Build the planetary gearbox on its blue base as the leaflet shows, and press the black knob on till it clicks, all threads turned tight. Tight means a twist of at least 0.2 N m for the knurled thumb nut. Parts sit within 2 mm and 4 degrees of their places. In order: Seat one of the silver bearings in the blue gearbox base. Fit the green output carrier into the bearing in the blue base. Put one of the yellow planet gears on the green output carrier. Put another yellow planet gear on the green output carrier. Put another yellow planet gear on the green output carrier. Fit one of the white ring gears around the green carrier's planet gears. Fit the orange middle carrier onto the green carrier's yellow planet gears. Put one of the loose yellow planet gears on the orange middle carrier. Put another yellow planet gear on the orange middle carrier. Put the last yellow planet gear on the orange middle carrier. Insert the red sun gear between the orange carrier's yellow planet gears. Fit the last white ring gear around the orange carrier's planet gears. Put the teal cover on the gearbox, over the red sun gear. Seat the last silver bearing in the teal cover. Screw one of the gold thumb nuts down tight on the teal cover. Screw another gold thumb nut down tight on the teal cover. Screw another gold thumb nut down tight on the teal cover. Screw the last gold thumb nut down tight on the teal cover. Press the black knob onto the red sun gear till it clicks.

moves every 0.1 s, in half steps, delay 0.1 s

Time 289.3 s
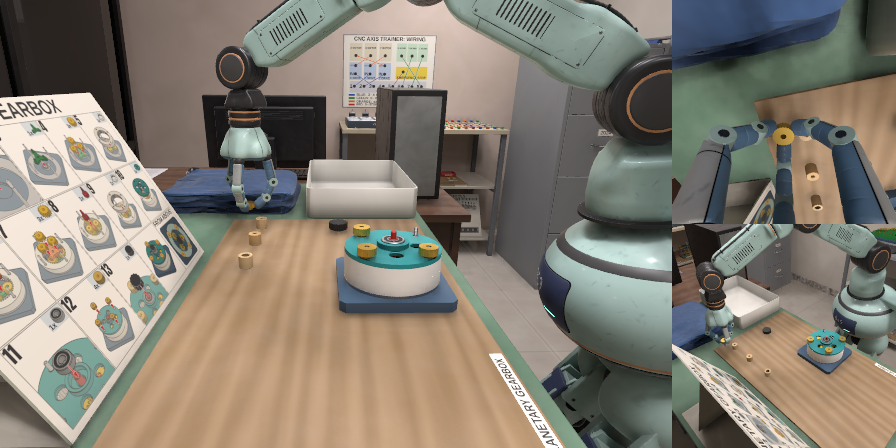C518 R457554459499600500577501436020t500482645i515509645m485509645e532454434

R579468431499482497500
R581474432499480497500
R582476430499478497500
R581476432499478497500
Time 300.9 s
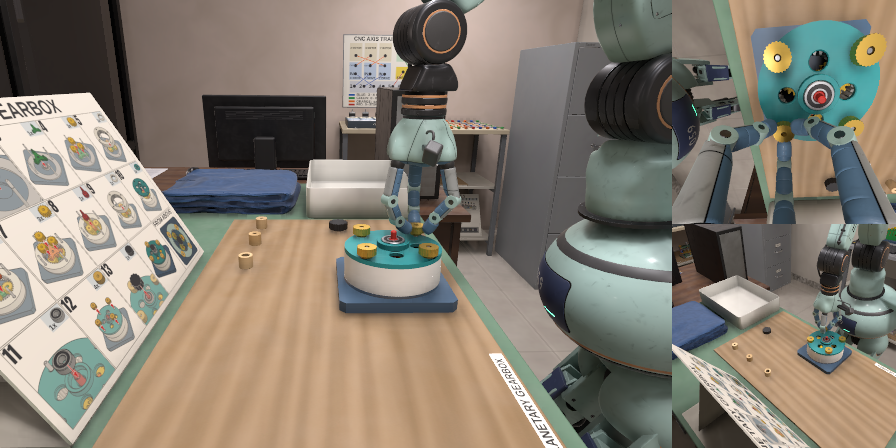C518 R527546400500600500422500563018t500483645i515509645m486509646e578414411

R500500500500620500500
R500500500500620500500
R500500500500618500500
R500500500500618500500
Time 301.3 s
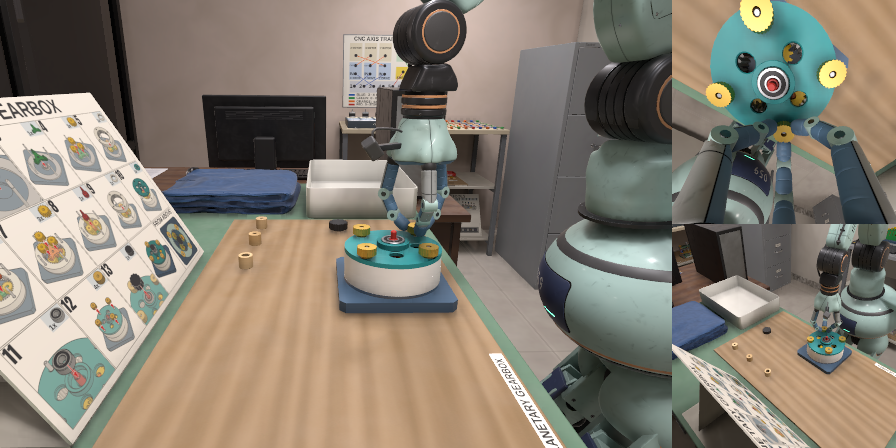C518 R527546400500600500500500600018t500483646i515509645m486508646e578414411

R500500500500620500500t500514493i484490490m517490489
R500500500502620501500t500505498i494497497m506496497
R500500500502612501500t500499500i501501500m499500500
R500500500500572500500t500497500i503502500m498501500
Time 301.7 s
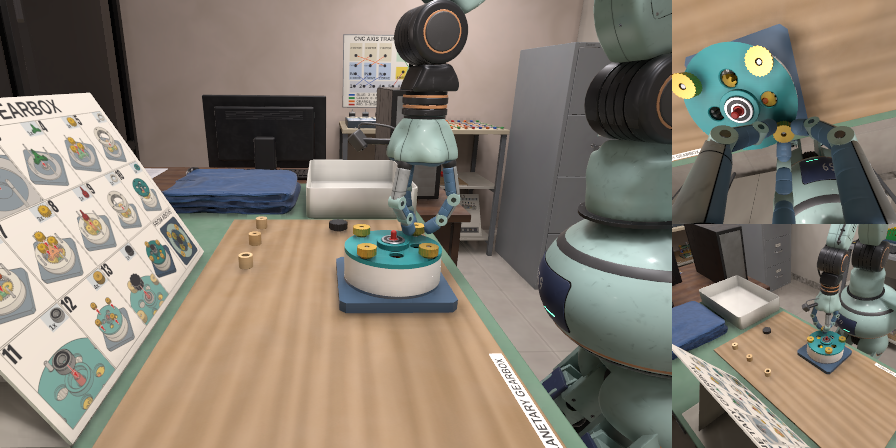C518 R527546400500600500578500563020t500482646i515509645m485509646e579414411

Rt500497500m497501500
R500500500
R500500500500500500500
R500498500500492500500t500499500i501501500m498501500
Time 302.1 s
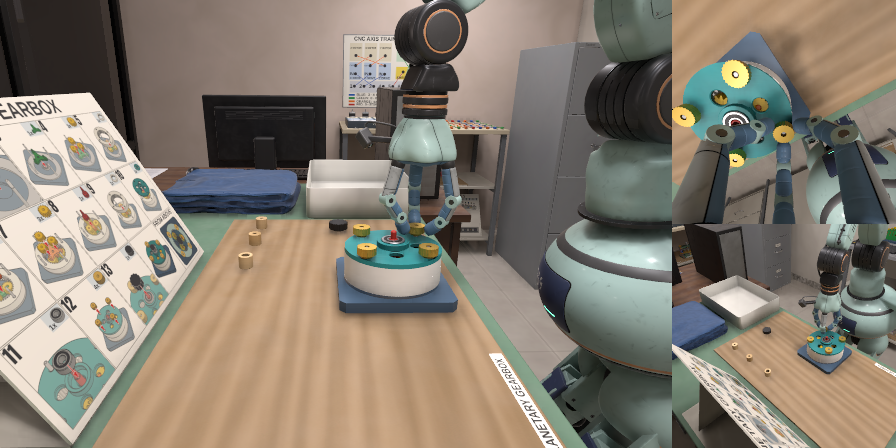C518 R527546400500600500589500545026t500479646i518510645m482510646e579414411

R500494500500450500500t500498500i502501500m498502500
R500488500500406500500i502501501
R498492499500386500500t500498501i502501501
R500498500500382500500
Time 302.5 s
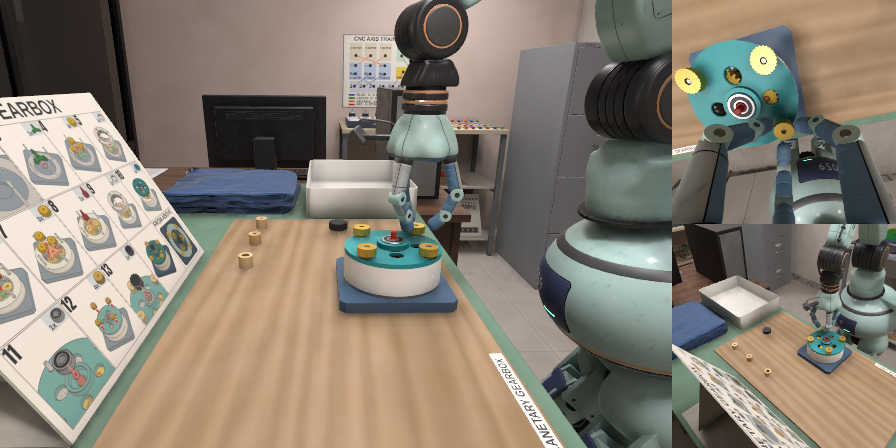C518 R527544400500600500559500581030t500477646i520511646m480511646e580414411

R500500500500382500500m499500501
R500500500500380500500
R500500500500382500500
R500500500500382500500
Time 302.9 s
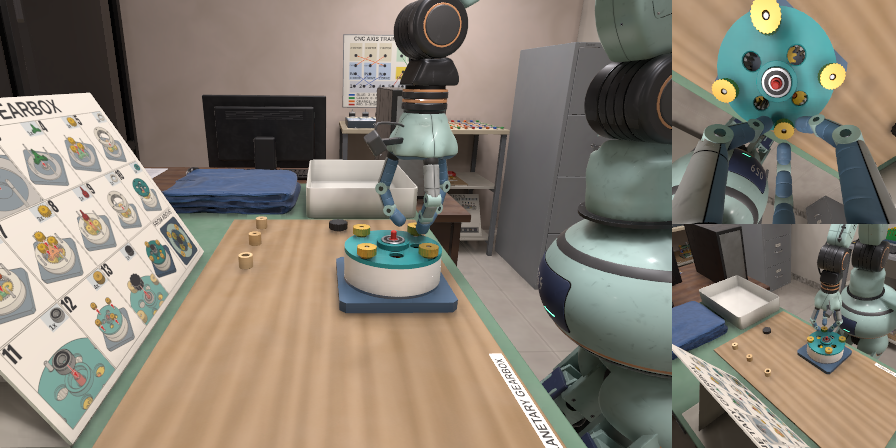C518 R527544400500600500474500597032t500476647i520512646m479512647e580414411

R500500500500380500500
R500500500498382499500
R500500500498382499500
R500500500500382500500
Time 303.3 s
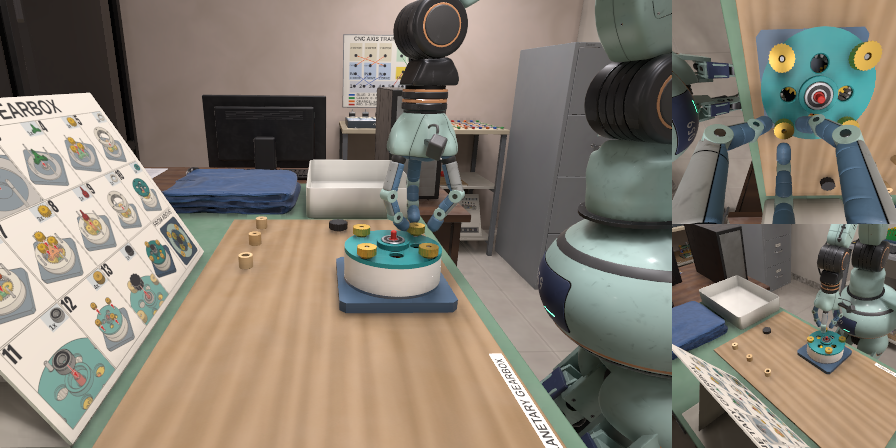C518 R527544400500600500409500541032t500476647i520512646m479512647e580414411

R500500500500378500500
R500500500500380500500
R500500500500380500500
R500500500500380500500
